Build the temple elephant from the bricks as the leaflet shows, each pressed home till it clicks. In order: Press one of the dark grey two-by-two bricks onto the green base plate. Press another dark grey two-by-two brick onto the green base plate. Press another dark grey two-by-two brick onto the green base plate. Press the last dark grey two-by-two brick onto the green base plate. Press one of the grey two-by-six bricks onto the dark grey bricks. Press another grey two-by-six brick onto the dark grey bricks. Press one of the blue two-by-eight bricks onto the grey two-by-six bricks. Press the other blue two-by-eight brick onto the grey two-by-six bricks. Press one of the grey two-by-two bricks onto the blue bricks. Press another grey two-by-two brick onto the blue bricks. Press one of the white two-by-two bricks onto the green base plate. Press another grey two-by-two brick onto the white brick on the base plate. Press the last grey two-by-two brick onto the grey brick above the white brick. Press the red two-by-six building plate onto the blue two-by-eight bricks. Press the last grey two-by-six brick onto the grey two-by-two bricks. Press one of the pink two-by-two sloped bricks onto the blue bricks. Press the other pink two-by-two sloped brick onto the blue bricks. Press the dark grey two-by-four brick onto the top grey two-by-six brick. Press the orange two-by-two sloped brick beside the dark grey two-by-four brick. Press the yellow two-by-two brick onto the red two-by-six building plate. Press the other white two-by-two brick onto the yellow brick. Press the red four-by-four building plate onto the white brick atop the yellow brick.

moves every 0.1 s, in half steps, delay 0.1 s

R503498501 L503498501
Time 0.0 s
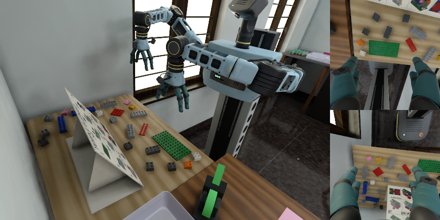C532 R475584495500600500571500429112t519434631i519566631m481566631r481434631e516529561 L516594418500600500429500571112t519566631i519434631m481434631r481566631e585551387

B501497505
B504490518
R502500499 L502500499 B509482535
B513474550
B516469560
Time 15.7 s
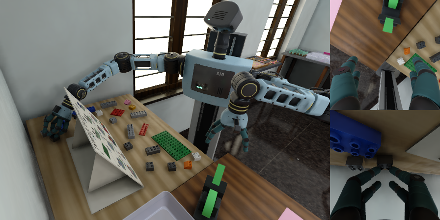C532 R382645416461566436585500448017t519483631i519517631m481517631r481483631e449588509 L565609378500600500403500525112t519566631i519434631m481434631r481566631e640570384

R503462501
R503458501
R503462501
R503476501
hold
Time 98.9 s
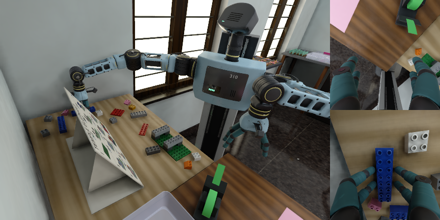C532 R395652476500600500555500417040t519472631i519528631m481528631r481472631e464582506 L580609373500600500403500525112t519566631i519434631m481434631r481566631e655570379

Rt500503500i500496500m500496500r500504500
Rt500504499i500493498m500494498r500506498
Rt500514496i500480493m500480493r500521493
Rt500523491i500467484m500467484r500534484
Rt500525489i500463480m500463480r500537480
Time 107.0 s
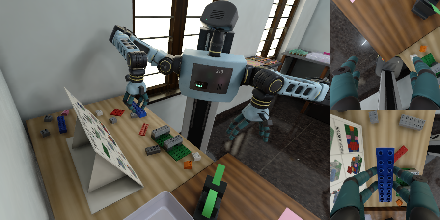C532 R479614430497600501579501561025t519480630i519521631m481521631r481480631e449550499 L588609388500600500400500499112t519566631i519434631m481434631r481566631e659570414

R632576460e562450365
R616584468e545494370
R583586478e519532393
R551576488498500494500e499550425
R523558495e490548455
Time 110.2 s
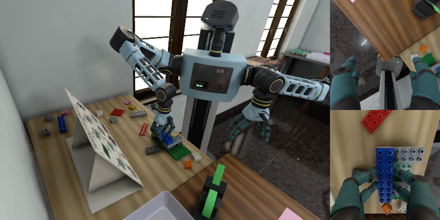C532 R509642421500600500577500564024t519480630i519521630m481520630r481480631e458548463 L589609389500600500400500499112t519566631i519434631m481434631r481566631e659570414

hold
R501510502t500512496i500481493m500481493r500520493
R501500502t500500501i500500501m500500501r500500501
R501498502500500500500t500498500i500502500m500502500r500498500
R501496502t500496500i500504500m500504500r500496500
R501480502t500493500i500507500m500507500r500492500
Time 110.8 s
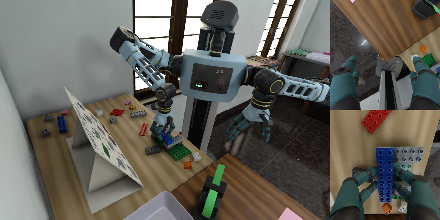C532 R509642421500600501577499564029t519478630i519523631m481523631r481477631e458548464 L589609388500600501400500499112t519566631i519434631m481434631r481566631e659570414

R499454503t500492501i500508500m500508500r500492500
R493416504t500495501i500505500m500506500r500494500e486486542
R485388507500502500500m500503500e481486559
R468368512r500499500e473492574
R450364520500504500500e469504581
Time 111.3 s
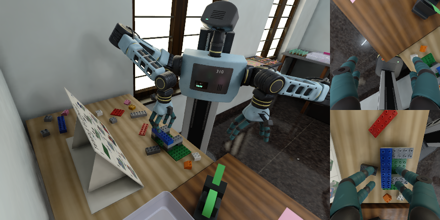C532 R507626421500600500578500563044t519470631i519530631m481530631r481469631e456546471 L589609388500600501400500499112t519566631i519434631m481434631r481566631e659570414

R427370527e463520587
R406382534503504501500e460540586
R389400540503504501500
R375416544503504501500
R366434549503504501500
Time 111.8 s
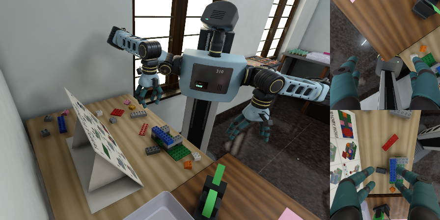C532 R488600428501600499579500561044t519470631i519530631m481530631r481469631e448552491 L589609389500600501400500499112t519566631i519434631m481434631r481566631e659570414

R366448549
R391468541503504503500
R421482529e493540519
R443490520e500508521
R453490517e504490526
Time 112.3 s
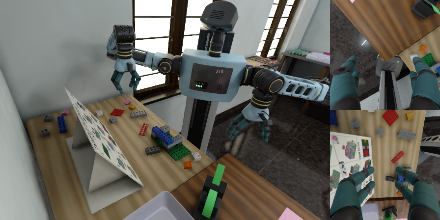C532 R466592436502600500581499559044t519470631i519530631m481530631r481469631e443571501 L588609389500600501400500499112t519566631i519434631m481434631r481566631e659570414

R455490518e505486530
R456492520501502502500e506488532
R433492526e516464550
R398492535501504502500e531432572
R367494544501506502500e534432569
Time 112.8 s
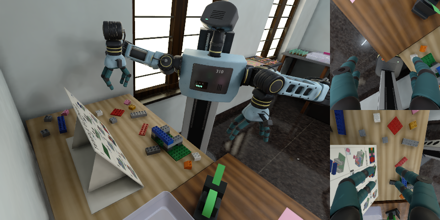C532 R454590440501600500581499559044t519470631i519530631m481530631r481469631e444568508 L589609388500600501400500499112t519566631i519434631m481434631r481566631e659570414

R353498547499506503500e525458547
R349508540499506503500e509486516
R347522534
R352540524501504504500
R358558516501504504500
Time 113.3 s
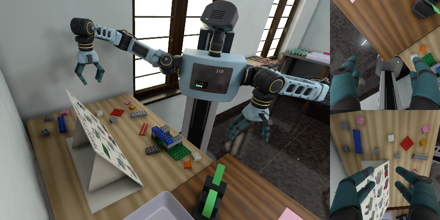C532 R423591449502600500583499555044t519470631i519530631m481530631r481469631e448560516 L589609389500600501400500499112t519566631i519434631m481434631r481566631e659570414

R370580501501506504500
R383598489
R398614478502504506500
R409626477501504504500e477632415
R419634475501506504500
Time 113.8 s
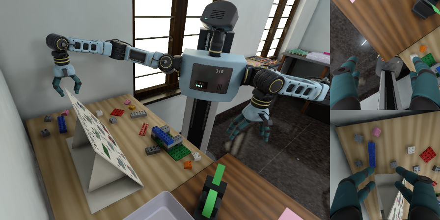C532 R393610448501600500585499552044t519470631i519530631m481530631r481469631e443570505 L589609388500600500400500499112t519566631i519434631m481434631r481566631e659570414

R430638472
R450626474
R469608481
R484582490
R492558496
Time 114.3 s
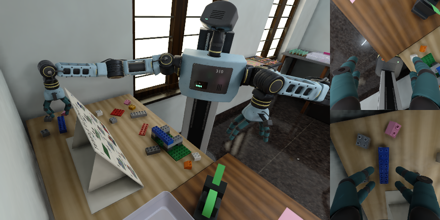C532 R379637444501600500586499550044t519470631i519530631m481530631r481469631e443591487 L589609388500600500400500499112t519566631i519434631m481434631r481566631e659570414

R498534501
hold
hold
hold
hold
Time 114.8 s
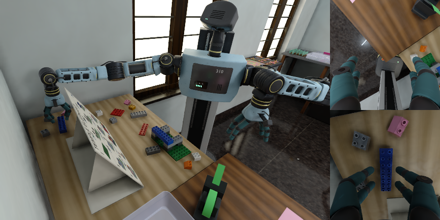C532 R379644444500600500586500551044t519470631i519530631m481530631r481469631e443593485 L589609389500600501400500499112t519566631i519434631m481434631r481566631e659570414

hold
hold
R504498501
R505498503
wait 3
R504512501500502500500t500501500i500499500m500499500r500502500
R506526500t500505499i500492499m500492499r500508499
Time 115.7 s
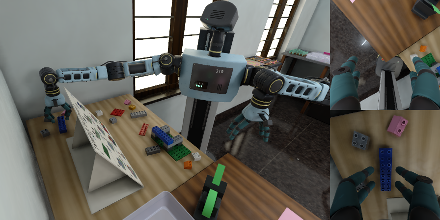C532 R379644444500600500586500550044t519470631i519530631m481530631r481469631e443593485 L589609389500600501400500499112t519566631i519434631m481434631r481566631e659570414

R507536502t500501500i500499500m500499500r500501500
R505538503498500501500t500506499i500491498m500491498r500508498
R503532503t500499501i500502501m500502501r500498501
R503522501
R503510501i500504501m500504501r500496501
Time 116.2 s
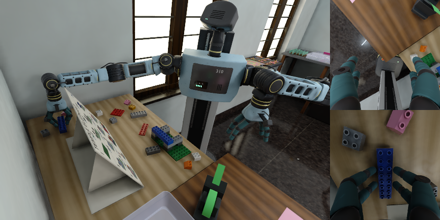C532 R379651444500600500587500550033t519474631i519524630m481524630r481475630e444595486 L589609389500600501400500499112t519566631i519434631m481434631r481566631e659570414

hold
hold
hold
Rt500507500i500494500m500494500r500506500
Rt500503499i500496499m500496499r500504499
Rt500511497i500483496m500484496r500517496
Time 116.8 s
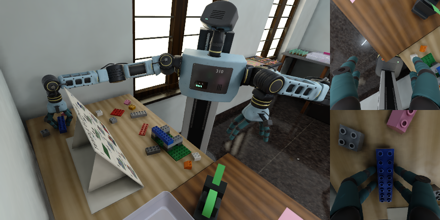C532 R379652444500600500587500550034t519475632i519526631m481526631r481474631e444596485 L589609389500600501400500499112t519566631i519434631m481434631r481566631e659570414

Rt500506500i500495500m500495500r500505500
Rt500500501i500500501m500500501r500500501
Rt500509498i500486496m500486496r500514496
Rt500518492i500471487m500471487r500528487
Rt500524488i500463480m500464480r500536480
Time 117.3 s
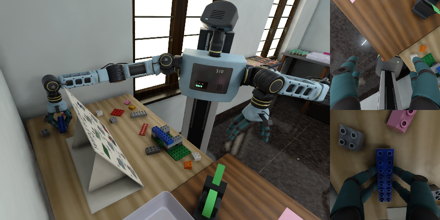C532 R379652444500600500587500550027t519479631i519522631m481522631r481479631e444596485 L589609389500600501400500499112t519566631i519434631m481434631r481566631e659570414

Rt500523489m500465481r500535481
Rr500534482
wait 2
R503478501
R505458503500498500500
R516434510500490500500
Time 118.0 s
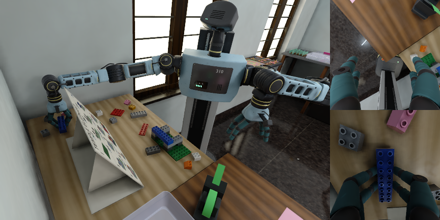C532 R379652444500600500587500550025t519480630i519521631m481521630r481480630e444596486 L589609389500600501400500499112t519566631i519434631m481434631r481566631e659570414

R529418518500478500500
R545404528500464500500
R563398528500452500500e497350595
R581392531500442500500e513316588
R599390540501434496500
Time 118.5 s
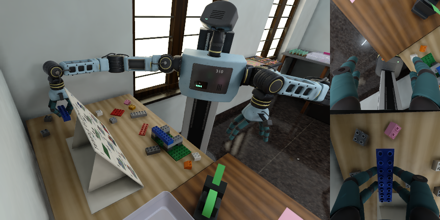C532 R385634447498600500576502565025t519480630i519521631m481521630r481480630e442582500 L588609389500600501400500499112t519566631i519434631m481434631r481566631e659570414

R610398543500426494500
R623410537500416494500
R633430523501410496500
R640448510501408497500
R644466498501406497500
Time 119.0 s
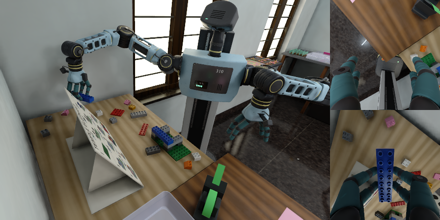C532 R409613453499600500527500596025t519480630i519521631m481521630r481480630e451554517 L589609389500600501400500499112t519566631i519434631m481434631r481566631e659570414

R644480492501404497500
R643490486501404497500t500521491
R639498481501404497500
R638504477501404497500
R637510475501404497500
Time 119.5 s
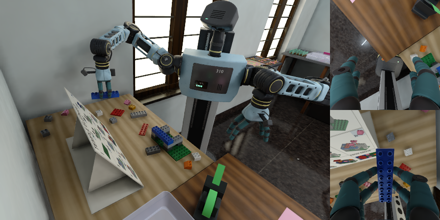C532 R440609450498600501457499590025t519480630i519521631m481521630r481480630e456551525 L589609389500600501400500499112t519566631i519434631m481434631r481566631e659570414

R639514475501404497500
R638516473499404496500
R628518474499412496500
R614518476499424496500
R602518478499432498500e450622396
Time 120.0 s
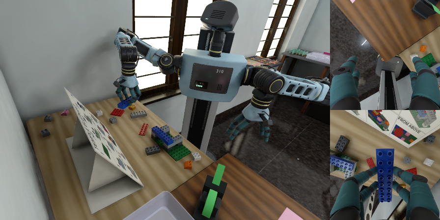C532 R469612444498600501408498540025t519480630i519521631m481521630r481480630e449559517 L589609389500600500400500499112t519566631i519434631m481434631r481566631e659570414

R598520479499436498500e460684362
R604524477499436496500e490696342
R614526474499434498500e521650334
R628532472500428500500e536588344
R638540471498426501500e550542352
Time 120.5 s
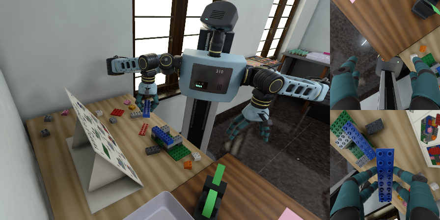C532 R491618438499600501400499491025t519480630i519521631m481521630r481480630e443592488 L588609388500600500400500499112t519566631i519434631m481434631r481566631e659570414

R636554472498430501500e553518370
R624566475499438498500e550504394
R591574484499452498500e535494432
R558572490499464498500e518490465
R528558495499480496500e504494492
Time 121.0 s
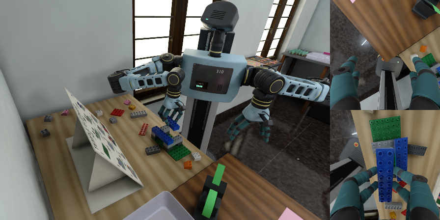C532 R517628432497600500415498447025t519480630i519521631m481521630r481480630e453597461 L589609388500600501400500499112t519566631i519434631m481434631r481566631e659570414

R511542501e499498504
R503524501e495504510
R499512503499500498500
hold
R501500502
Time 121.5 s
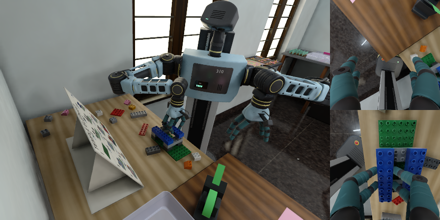C532 R522639431498600500423499437025t519480630i519521631m481521630r481480630e453597460 L589609389500600501400500499112t519566631i519434631m481434631r481566631e659570414

hold
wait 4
R498500501
hold
hold
hold
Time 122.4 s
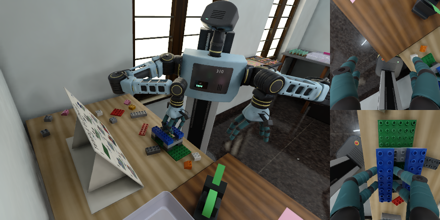C532 R522639430499600499423499437025t519480630i519521631m481521630r481480630e453597460 L589609388500600501400500499112t519566631i519434631m481434631r481566631e659570414

hold
hold
Ri500464479m500465480
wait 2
R501500504
R501504504499500503500
hold
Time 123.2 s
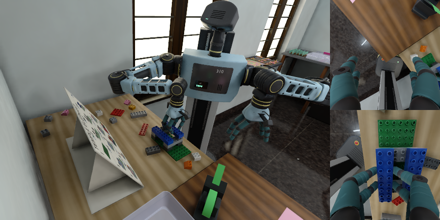C532 R522639431499600499422499437025t519480630i519521630m481521630r481480630e453597460 L589609388500600501400500499112t519566631i519434631m481434631r481566631e659570414

R501504502
R501504502
R501506502
hold
hold
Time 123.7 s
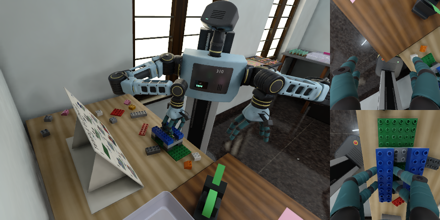C532 R522640431498600499423498437025t519480630i519521630m481521630r481480630e453597460 L589609388500600501400500499112t519566631i519434631m481434631r481566631e659570414

hold
R501506502
R501510502
R501516502
R501520502
R501524502t500521492
R501524502
R499524503t500522490i500466482m500466482
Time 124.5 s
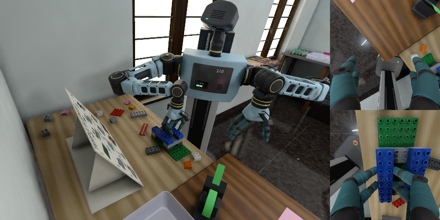C532 R522642431498600499423497437025t519480630i519521630m481521630r481480630e453598460 L589609389500600500400500499112t519566631i519434631m481434631r481566631e659570414

hold
hold
hold
R499510503t500516494i500472488m500473488r500526488
R501500502500500500500t500506498i500490497m500490497r500509497
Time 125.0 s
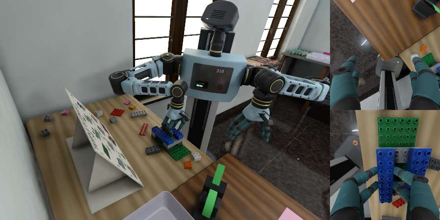C532 R522642431498600499423497437025t519481629i519522630m481521630r481481630e453598461 L589609389500600500400500499112t519566631i519434631m481434631r481566631e659570414

R501498502t500499500i500501500m500501500r500499500
R501496502t500497500i500503500m500503500r500497500
R501482502t500496500i500505500m500505500r500496500
R497462503500504500500t500492501i500507500m500507500r500492500
R480438504501516502500m500506501r500492501e487468504
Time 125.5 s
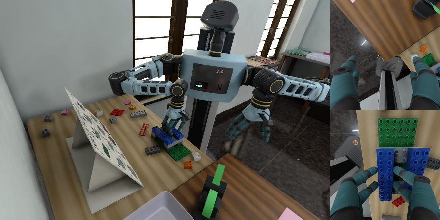C532 R522640431498600499422497437033t519476629i519526630m481526630r481476630e453598460 L589609388500600501400500499112t519566631i519434631m481434631r481566631e659570414

R458424507503532503500r500495501e473446521
R424418512505550503500t500498501i500502501r500497501e459434555
R395420514507564502500
R372428520509576503500
R362438521509584503500
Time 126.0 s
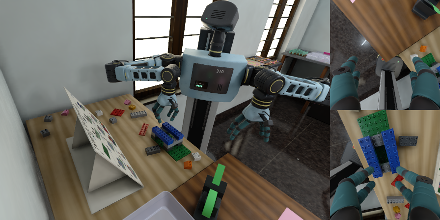C532 R507624433497600502407498465045t519470631i519531631m481531631r481470631e447587468 L589609388500600501400500499112t519566631i519434631m481434631r481566631e659570414

R360446521511588503500
R364452520511592501500
R368458519510594499500
R369464518510594499500
R374468519510594497500
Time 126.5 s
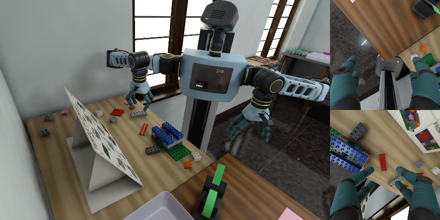C532 R478613437503599511405499531045t519470631i519531631m481531631r481470631e441580494 L589609389500600501400500499112t519566631i519434631m481434631r481566631e659570414

R376470518510594497500
R380472519509594495500
R380472519508594493500
R381474517506594494500
R383474516504594492500
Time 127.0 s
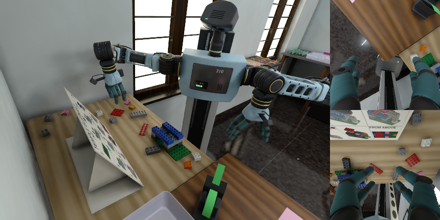C532 R451606441517598511448499586045t519470631i519531631m481531631r481470631e443577507 L589609389500600501400500499112t519566631i519434631m481434631r481566631e659570414

R385474515504594492500
R387476515502596493500
R387476513501596491500
R386476511499596492500
R385478507498594492500
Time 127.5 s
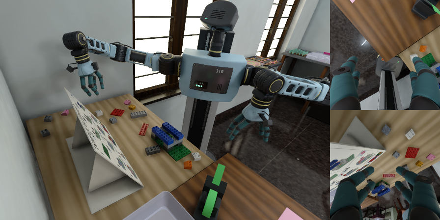C532 R426600444528596496517499598045t519470631i519531631m481531631r481470631e443576510 L589609389500600500400500499112t519566631i519434631m481434631r481566631e659570414

R386478505496594493500
R386480498494594494500
R386482490494596495500
R387490473492596496500
R389498455492596496500
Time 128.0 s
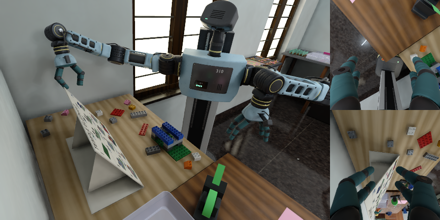C532 R401596443523594473578499563045t519470631i519531631m481531631r481470631e442577503 L589609389500600500400500499112t519566631i519434631m481434631r481566631e659570414

R395514441491596499500
R399530433492596501500e504488427
R403556432492596502500
R407576437491596505500
R422604447491592505500
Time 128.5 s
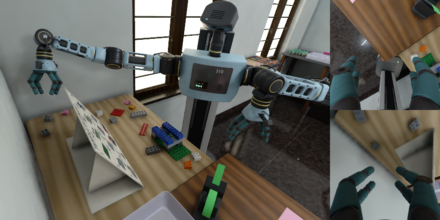C532 R380601431503591459600498504045t519470631i519531631m481531631r481470631e442576487 L589609388500600500400500499112t519566631i519434631m481434631r481566631e659570414

R439622459492588507500
R462634472492578507500
R479632486492566507500
R492616494493550504500
R500592500497534503500
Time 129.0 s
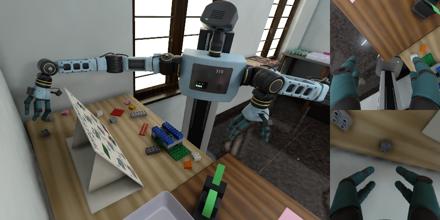C532 R366627422474588461583500444045t519470631i519531631m481531631r481470631e442584490 L588609389500600501400500499112t519566631i519434631m481434631r481566631e659570414

R503564501499520503500
R503542503
hold
R501508504
hold
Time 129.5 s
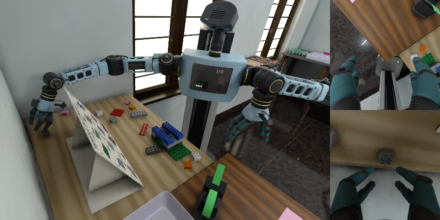C532 R365641422467587465573500432045t519470631i519531631m481531631r481470631e442587492 L589609389500600501400500499112t519566631i519434631m481434631r481566631e659570414

hold
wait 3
R504496501
hold
R504496501
hold
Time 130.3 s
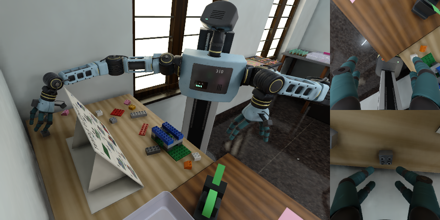C532 R365641422467587465573500432045t519470631i519531631m481531631r481470631e442587492 L589609389500600501400500499112t519566631i519434631m481434631r481566631e659570414

hold
hold
R503510503t500502499i500496499m500496499r500504499
R503522503t500507499i500488498m500489498r500511498
R503532503t500503499i500495499m500495499r500505499
R503536501t500499501i500501501m500501501r500498501
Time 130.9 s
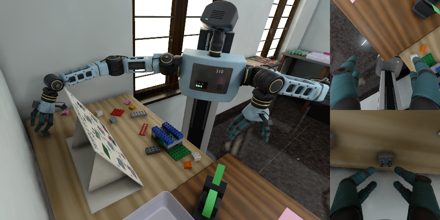C532 R366644422467587465573500432035t519474630i519525630m481525630r481475630e442587492 L589609389500600501400500499112t519566631i519434631m481434631r481566631e659570414

R503530501i500505501r500495501
R503520501
Rm500502500
R503502501
hold
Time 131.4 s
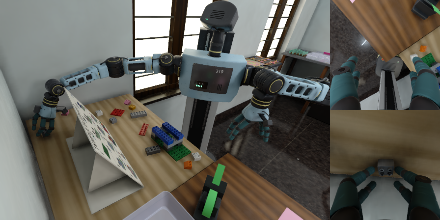C532 R366649422467587465573500432041t519471631i519528631m481528631r481472631e442589491 L589609389500600501400500499112t519566631i519434631m481434631r481566631e659570414

R503498501
hold
Rt500506500i500494500m500494500r500505500
Rt500512500i500488500m500488500r500511500
Rt500513500i500488500m500488500r500511500
Rt500506500i500493500m500493500r500510500
Rt500500499i500500499m500495500r500504500
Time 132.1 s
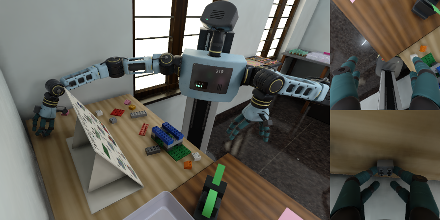C532 R366649422467587465573500432027t519479632i519523632m481520631r481480631e442589491 L589609389500600501400500499112t519566631i519434631m481434631r481566631e659570414

Rt500502499i500496499m500499500
Rt500514495i500482494m500486495r500512495
Rt500523491i500468486m500474486r500525487
Rt500529486i500459477m500467479r500532480
Rm500477484r500523485
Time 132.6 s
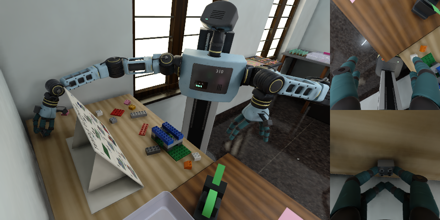C532 R366649422467587465573500432025t519481631i519523632m481505627r481494627e442589491 L589609389500600501400500499112t519566631i519434631m481434631r481566631e659570414

Rt499526488m500478486
hold
hold
R503476503
R503452503498498501500
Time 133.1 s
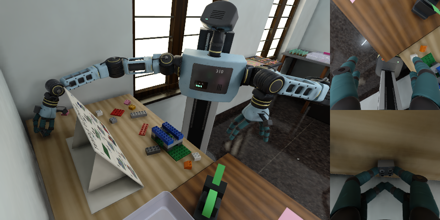C532 R366649422467587465573500432025t518482631i519523632m481504626r481494626e442589491 L589609389500600501400500499112t519566631i519434631m481434631r481566631e659570414

R507418502498488501500
R513390500499478498500
R521368500500466500500
R529356497500458500500
R537350497500450500500
